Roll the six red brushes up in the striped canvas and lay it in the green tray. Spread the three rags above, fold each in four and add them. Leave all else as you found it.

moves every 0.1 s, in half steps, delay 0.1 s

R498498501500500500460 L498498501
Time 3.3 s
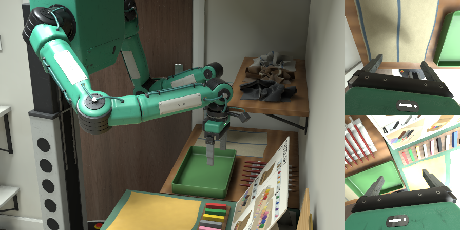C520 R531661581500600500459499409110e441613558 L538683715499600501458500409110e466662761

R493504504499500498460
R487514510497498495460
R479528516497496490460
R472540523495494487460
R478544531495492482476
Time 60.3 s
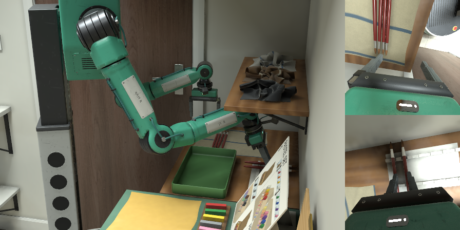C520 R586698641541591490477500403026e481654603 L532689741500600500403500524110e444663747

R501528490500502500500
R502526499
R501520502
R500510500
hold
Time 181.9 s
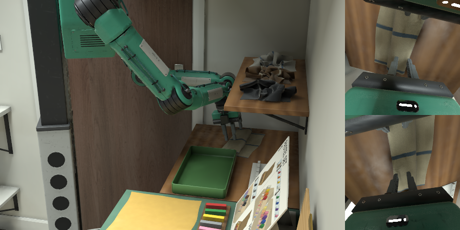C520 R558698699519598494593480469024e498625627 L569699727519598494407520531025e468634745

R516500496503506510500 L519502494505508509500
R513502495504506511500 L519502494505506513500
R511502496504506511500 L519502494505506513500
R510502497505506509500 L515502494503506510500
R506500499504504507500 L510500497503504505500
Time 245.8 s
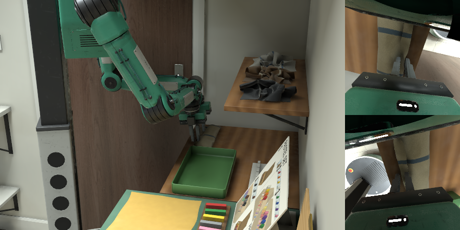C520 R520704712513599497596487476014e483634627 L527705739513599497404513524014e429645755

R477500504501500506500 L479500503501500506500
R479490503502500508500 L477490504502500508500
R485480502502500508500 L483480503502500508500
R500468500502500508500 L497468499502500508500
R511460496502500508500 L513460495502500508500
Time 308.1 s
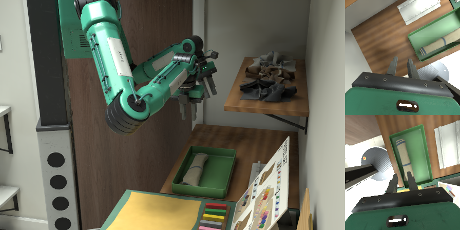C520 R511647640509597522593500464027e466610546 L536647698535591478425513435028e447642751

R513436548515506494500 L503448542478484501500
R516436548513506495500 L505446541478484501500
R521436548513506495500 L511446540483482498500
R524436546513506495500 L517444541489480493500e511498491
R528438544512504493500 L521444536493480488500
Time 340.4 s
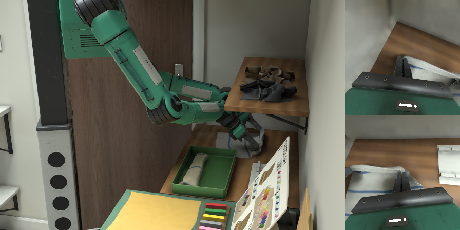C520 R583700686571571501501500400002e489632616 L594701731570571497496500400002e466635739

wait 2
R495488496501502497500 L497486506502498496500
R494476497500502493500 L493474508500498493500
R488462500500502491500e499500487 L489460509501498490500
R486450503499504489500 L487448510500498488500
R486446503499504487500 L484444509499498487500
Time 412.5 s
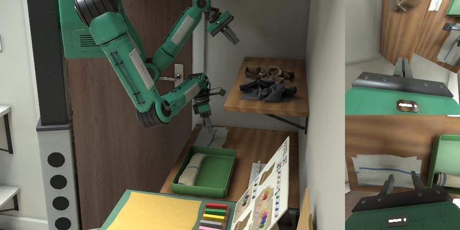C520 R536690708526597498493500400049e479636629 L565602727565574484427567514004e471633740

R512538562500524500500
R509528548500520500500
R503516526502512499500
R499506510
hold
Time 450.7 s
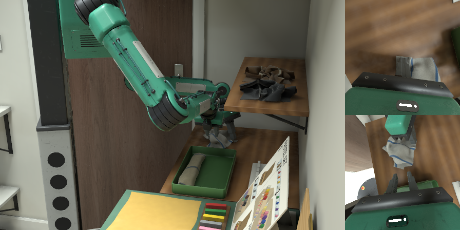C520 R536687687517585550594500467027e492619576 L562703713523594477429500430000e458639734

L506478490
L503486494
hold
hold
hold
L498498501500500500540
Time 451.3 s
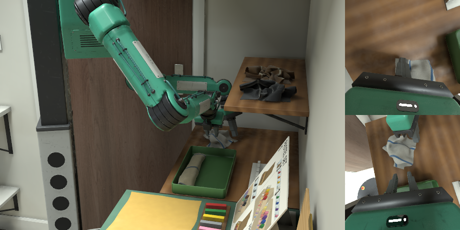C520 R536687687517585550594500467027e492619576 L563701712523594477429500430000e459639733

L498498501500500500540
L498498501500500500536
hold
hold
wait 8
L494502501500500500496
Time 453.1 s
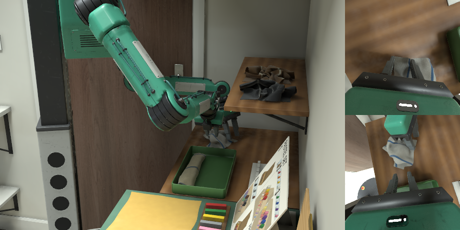C520 R536687687517585550594500467027e492619576 L561703712523595477429500430044e457639734

L497510502
L498510501
L498510501
L498508501
L497508502
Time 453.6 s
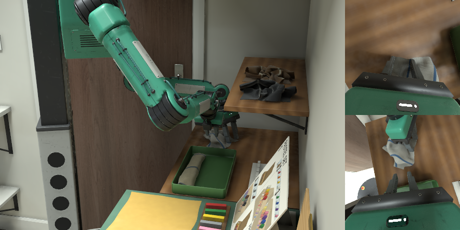C520 R536687687517585550594500467027e492619576 L561706712523595477429500430044e457639734

L497506502
hold
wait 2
L498502501502500499497
hold
L497502502500500500497
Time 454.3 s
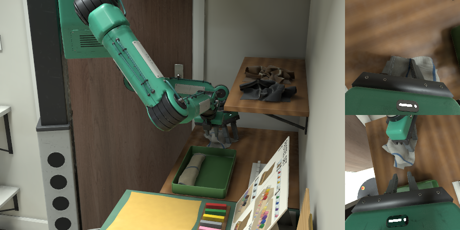C520 R536687687517585550594500467027e492619576 L561707712523595477429501430041e457639734

hold
L497502502500500500497
hold
L497502502500500500497
hold
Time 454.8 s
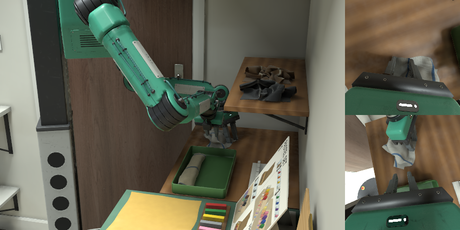C520 R536687687517585550594500467027e492619576 L561707712523594477429501430034e457639734

L498502501500500500497
hold
L496502500501500502497
hold
L498502501500500500497
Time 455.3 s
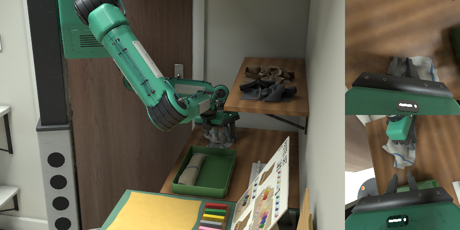C520 R536687687517585550594500467027e492619576 L561707712523595477429500430028e457639734

hold
L497502502500500500497
hold
L496502500500500500497
hold
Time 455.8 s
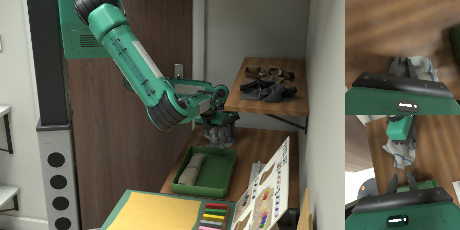C520 R536687687517585550594500467027e492619576 L561707712523595477429501430020e457639734

L497502502500500500497
hold
L498502501500500500497
hold
L496502500500500500497
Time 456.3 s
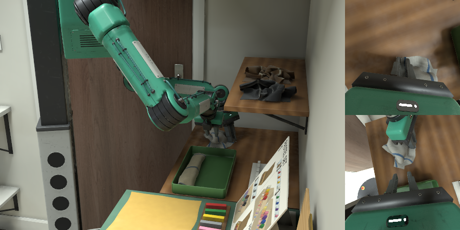C520 R536687687517585550594500467027e492619576 L561707712524594477429501430014e457639734

hold
L496502500501500502497
hold
L498502501500500500497
hold
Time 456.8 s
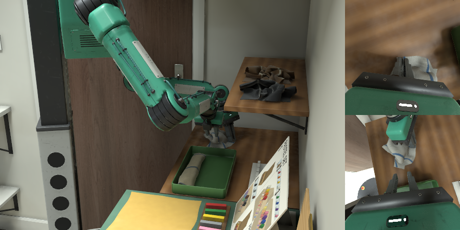C520 R536687687517585550594500467027e492619576 L561707712523595477429501430003e457639734

hold
hold
hold
L497502502500500500497
hold
hold
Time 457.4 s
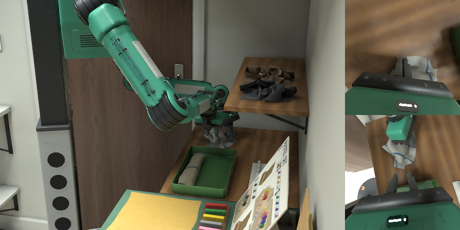C520 R536687687517585550594500467027e492619576 L561707712524594477429501430003e457639734

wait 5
L497494502
L496484505
L498470508496498498500
L499458510
L497456511496496498500
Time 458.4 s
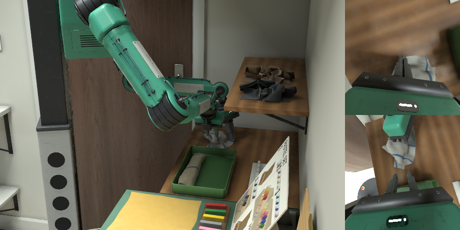C520 R536687687517585550594500467027e492619576 L561702713525594476429501429003e455640734

L495456512495496496500
L496460516495496496500
L498460520495494496500
L495462524495492496500
L495466528496492493500
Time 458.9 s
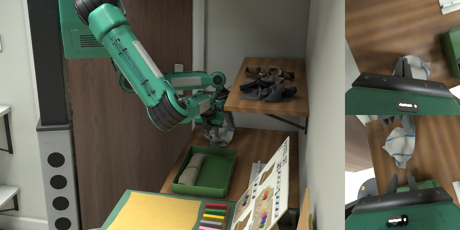C520 R536687687517585550594500467027e492619576 L560691718529592474433500426003e451641736

L495468531496490493500e487502501
L496468532495490496500
L495468531495490496500
L495470531494492494500
L497474527497492495500
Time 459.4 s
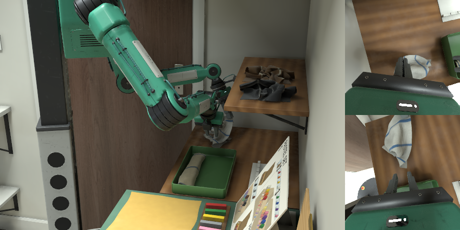C520 R536687687517585550594500467027e492619576 L559683726536589473440501420003e447642738

L498482520498494497500
L497490511
hold
hold
hold
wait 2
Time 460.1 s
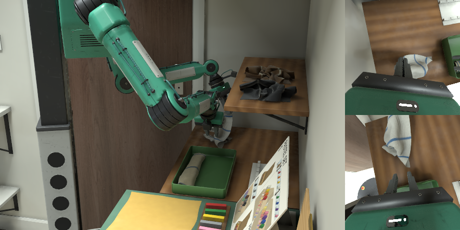C520 R536687687517585550594500467027e492619576 L559681728538588473442501419003e446643738

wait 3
R503504505500500500511
R509510511498500501500
R515518519495498503500
R521524525492500502500
R524526526492500502500
R521526525492500502500
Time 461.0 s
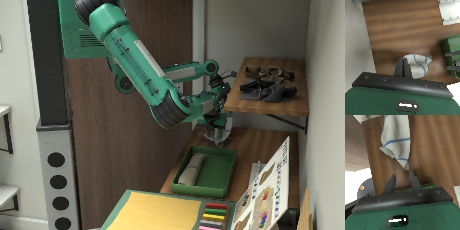C520 R540691691516587547595500467038e495620584 L559681728538588473442501419003e446643738

R520526523492500502500
R519526521492500502500 L497498499
R513524515
R506520510
R502518508
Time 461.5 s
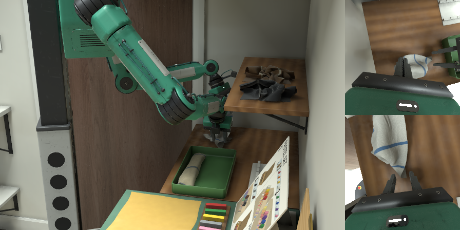C520 R545699696514590542595500468038e498621594 L559681728538588473442501419003e446643738

R500518507
R499520505
R500518507
R501514506
R499510503
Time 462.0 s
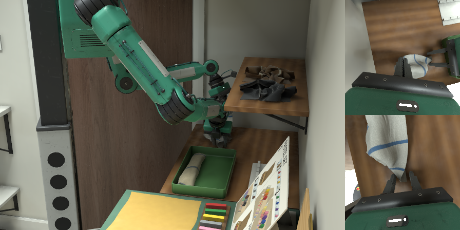C520 R546704698514590542595500468038e498623598 L559681728538588473442501419003e446643738

R498506501
hold
hold
hold
R497498499500500500492
hold
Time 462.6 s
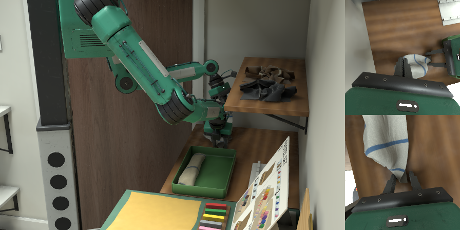C520 R546705699514590542595500468038e498623599 L559681728538588473442501419003e446643738

R497498499500500500492
hold
R498498501500500500492
hold
R500498500500500500493
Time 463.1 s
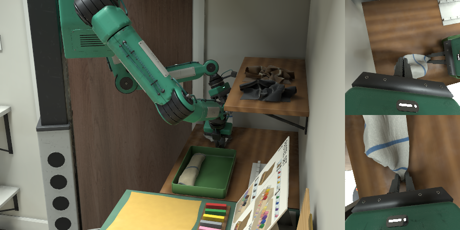C520 R546705699514590542595500468015e498623599 L559681728538588473442501419003e446643738

hold
R497498499500500500497
hold
R497498499499500498497
hold
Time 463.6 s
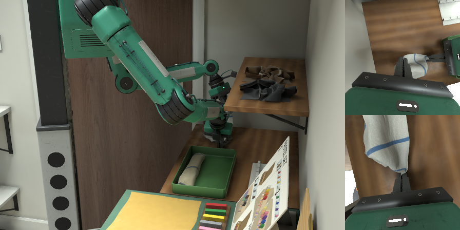C520 R546705699514590542595500468002e498623599 L559681728538588473442501419003e446643738

R498498501500500500500
hold
hold
hold
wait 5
R497488499502504499500 L497492502501498497500
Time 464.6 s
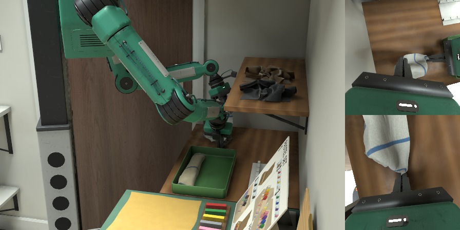C520 R546705699514590541595500468002e498623599 L559681728538588473442501419003e446643738

R498474501503510498500 L496484505501498495500
R498458501507516496500 L492476507502496492500
R498446501509520495500 L492470509501494490500
R497442502509520495500e489502476 L492468509502494487500
R497440502508520493500e489504481 L491468512502496487500
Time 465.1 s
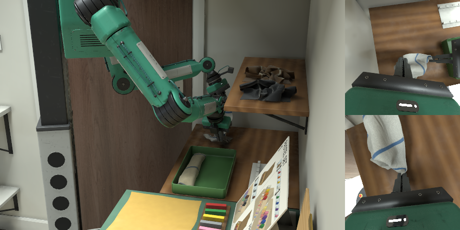C520 R546694699523587544589499455002e495624593 L558675730546586476445506417003e441644738

R499442503508522493500e486506483 L491470512502496487500
R499442503510522494500 L493468511502494487500
R497442502510522494500 L492468509502494487500
R497442502509522495500 L492466509503494489500
R497442502509522495500 L492468509503494489500
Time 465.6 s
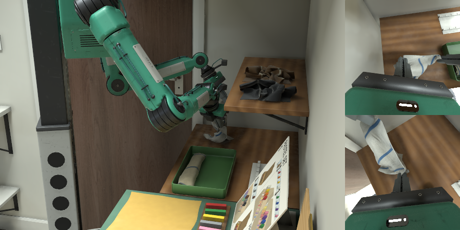C520 R546679700536582545578500438002e490626590 L556667733556580480450514415003e436645737

R497442502508520493500 L493468508502494487500
R498442501508520491500 L493464508501496486500e483502491
R497442502507522489500 L493458508499498487500e484500493
R497442502506522487500 L492454507498498485500e487500498
R496442500508522486500 L494454506498498485500e488502500
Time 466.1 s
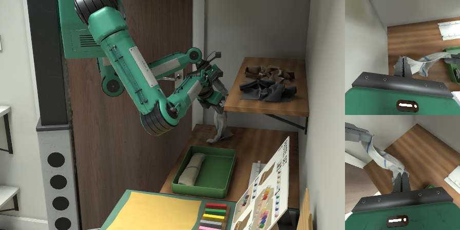C520 R545664700551575542565499424002e484630590 L555657735566573483455520413003e431645736

R496442500508522486500 L494456506497498486500e488502500
R496440500508522486500 L496454505497498486500e490500499
R497440499506522487500 L494454506497498486500e490500499
R495442499506522487500 L494456506498498485500
R496440500508522486500 L494454506497498483500
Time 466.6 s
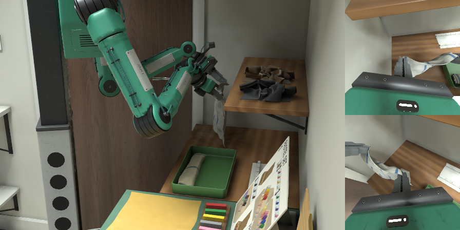C520 R545649700567565536548498413002e478634595 L554645736575563482459523412003e427646736

R496442500508522486500 L494454506496498484500
R493442500506524487500e493512532 L494454506497498486500
R495444499506522487500 L496456505498498485500
R496452500506518490500 L495464503498498488500
R496464498505512493500 L495472503500500491500
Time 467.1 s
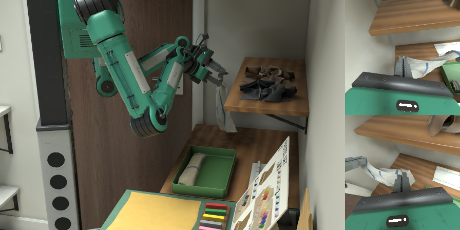C520 R544634700580555525531500405002e476637602 L553634738583552482464526410003e425646736

R496480498502508496500 L497484502500500496500
hold
hold
hold
R497498499
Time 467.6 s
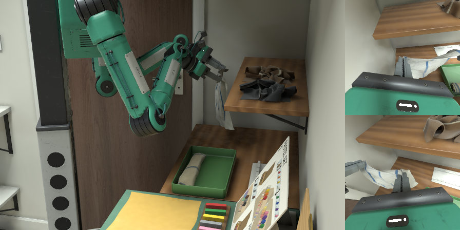C520 R544632699581553523527500404002e475638604 L553632738584551481464526410003e425646737

hold
hold
hold
hold
hold
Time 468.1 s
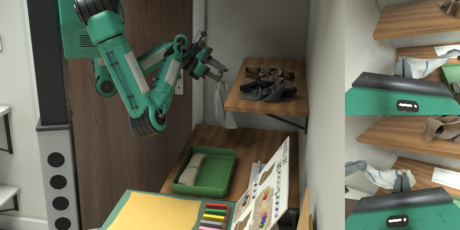C520 R544632699581554523527500404002e475638604 L553633738584551481464526410003e425646737

hold
hold
hold
hold
hold
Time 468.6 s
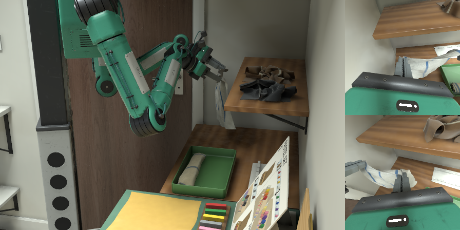C520 R544632699581553523527500404002e475638604 L553633738584551481464526410003e425646737

hold
hold
hold
hold
hold
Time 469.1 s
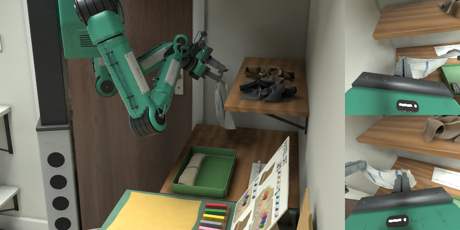C520 R544632699581553523527500404002e475638604 L553633738584551481464526410003e425646737

hold
R502500496501502495500 L503500498500500496500
R508502491503504489500 L510502494497502490500
R516506484503508485500 L519506489494506485500e497500506
R522508478504510479500 L525508488493508483500e498500513
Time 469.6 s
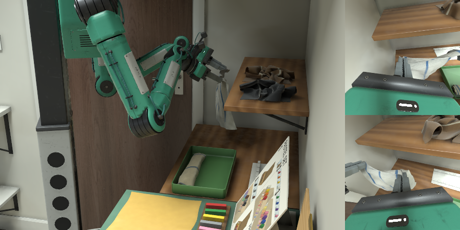C520 R546633698585548522525500403002e474638602 L555633736586545478464526410003e424646737

R527510478504510479500 L528508489494508481500e501500518
R528508480505510481500 L528506489494506481500
R529506481504510484500 L529508490496504484500
R529506481502508487500 L530508492496502489500
R530508483501508490500 L531506494497502490500
